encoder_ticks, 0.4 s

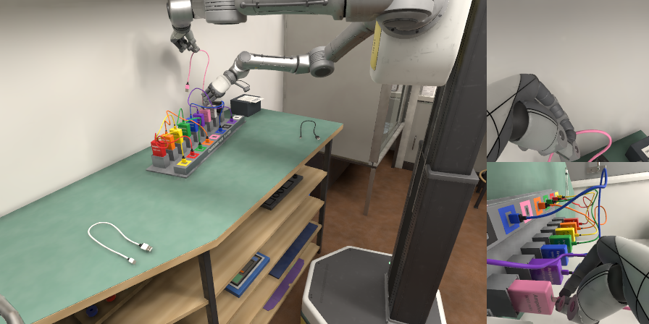R joints 35 34 -28 81 82 -44 -97, 782 -186 946, 73 17 -66, -11 99 13, 0, tips 17 42 133, 18 57 136, 7 48 67, -11 46 60. L joints 90 19 -78 59 95 -37 46, 793 -171 1171, -21 -53 -82, -93 37 0, 0, tips 19 -47 124, 20 -57 125, 7 -48 68, -11 -46 60. Torso joints 848. Base. Camera 151 986 1373, 32 -82 -48, -94 -34 -4
2451,2435,1730,2965,2978,1551,943,0,17,42,133,18,57,136,7,48,67,-11,46,60,3067,2266,1166,2720,3129,1630,2568,0,19,-47,124,20,-57,125,7,-48,68,-11,-46,60,848,0,0,2048

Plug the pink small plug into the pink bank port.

2442,2436,1724,2986,2937,1566,996,1,21,78,114,26,19,113,7,49,68,-11,46,60,3071,2270,1167,2725,3129,1626,2573,0,24,-81,102,27,-28,100,7,-48,68,-11,-46,60,848,0,0,2048
